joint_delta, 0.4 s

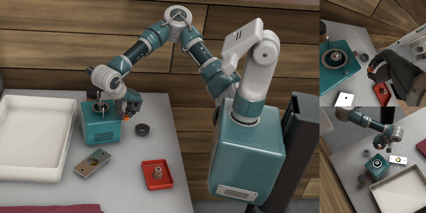R joints 120 42 -123 113 -71 108 3, 414 -217 150, -1 2 -100, -53 -85 -1, 14, tips 15 31 124, 23 59 125, 6 60 125, -10 42 56, -22 42 51. Torso joints 624. Base. Camera 183 781 953, 9 -80 -59, -98 -19 11

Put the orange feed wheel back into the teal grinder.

R542460473328497540351486t502519494i498491497m500492497r500501500l500500500 B500500500
